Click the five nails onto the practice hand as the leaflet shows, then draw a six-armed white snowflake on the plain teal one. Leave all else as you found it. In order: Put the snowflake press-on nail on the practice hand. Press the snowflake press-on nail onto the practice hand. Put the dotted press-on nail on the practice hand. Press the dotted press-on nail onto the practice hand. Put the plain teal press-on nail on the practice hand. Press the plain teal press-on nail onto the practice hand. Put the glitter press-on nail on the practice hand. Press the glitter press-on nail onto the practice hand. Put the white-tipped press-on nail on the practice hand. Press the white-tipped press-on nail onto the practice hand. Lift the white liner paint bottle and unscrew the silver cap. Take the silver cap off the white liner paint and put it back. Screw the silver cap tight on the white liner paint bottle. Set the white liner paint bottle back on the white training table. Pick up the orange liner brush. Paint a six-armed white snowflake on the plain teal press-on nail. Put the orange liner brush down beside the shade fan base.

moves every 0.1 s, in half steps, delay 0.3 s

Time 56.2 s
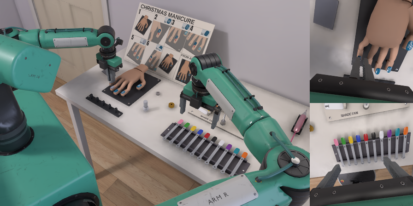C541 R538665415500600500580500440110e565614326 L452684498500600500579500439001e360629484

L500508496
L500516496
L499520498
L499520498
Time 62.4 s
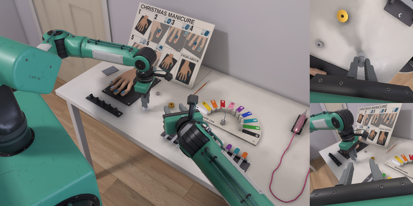C541 R517652418480531593598500521040e571640285 L492687461500600500467500406016e403634490

L499450498
R498498496 L499428498
L501418497
L508416489500502500500e521462500
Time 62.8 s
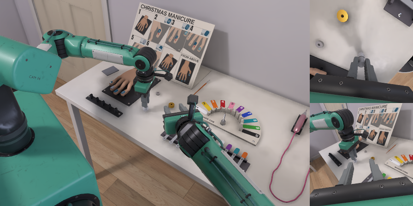C541 R517652418480531593598500521040e571640285 L492685461500600500467500406016e404634490

R498500501 L514422481500510500500
R497504511 L522438474500544500500
R495506523 L527456469500580500500
R490508533 L533470464500600500500
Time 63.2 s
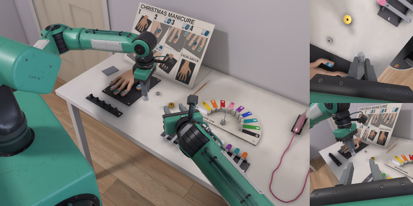C541 R516652417480531593598500521040e571640284 L492669460500600500466500406016e405627491

R489508534 L537474459500604500500e558490489
R490510533 L539476456500604500500e557486487
R491510530 L540478453499602498500e559484483
R491510530 L540480453499600498500e554470482
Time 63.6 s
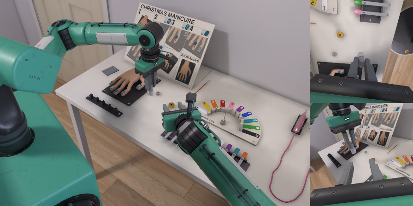C541 R516654422479531593598500522040e571642289 L498659454500600500426500433016e414624489

R492504527 L539478456499596498500e551468481
R494504515 L531484465500576500500e541482484
L521490475500552500500
L508494486500526500500
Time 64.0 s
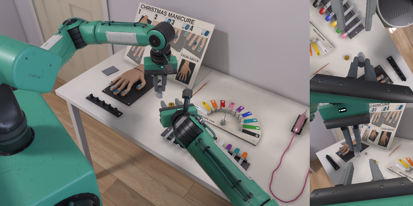C541 R514656429479531593598500522040e570645297 L507655444500600500400500501016e426619486

hold
L497498499
hold
L499498498500500500500
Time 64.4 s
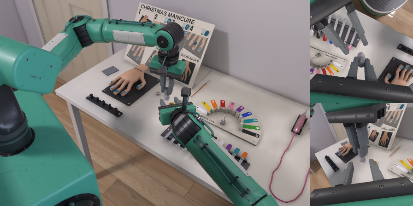C541 R513657431480531593598500522040e570646299 L512653439500600501409500541016e432616484

L499498498
R498502505502500499495
R495506516
R494510526500500500500
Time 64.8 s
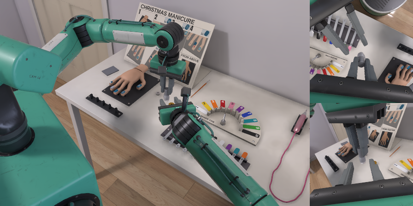C541 R513657431480531593598500522040e570646299 L512653439500600500409500541016e432616484

R493510529
R495510528
R494510526
R494510526
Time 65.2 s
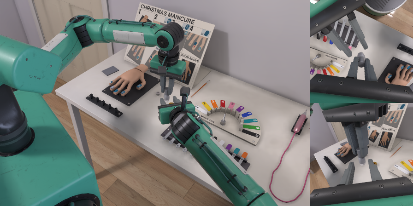C541 R513658434480531593598500522035e569648303 L512653439500600500409500541016e432616484

R493510524
R494506519
R496502509
hold
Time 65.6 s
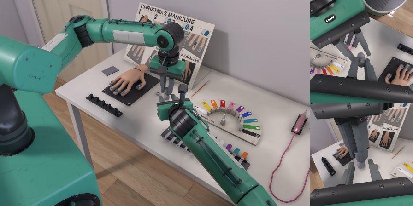C541 R512661440479531593598500522035e568650308 L512653439500600500409500541016e432616484

hold
R501498497500500500495
hold
R499498498500500500495
